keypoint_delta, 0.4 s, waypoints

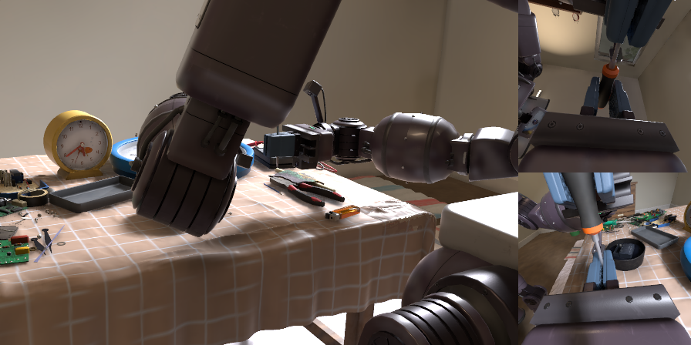R 34 241 1054, -86 -1 -51, -51 0 86, 2. L 35 142 1055, 84 -23 49, -50 0 86, 19. Camera 812, 1 27 96, 100 -4 0

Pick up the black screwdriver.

R501499499496502506501502498 L500499500491502516510502484
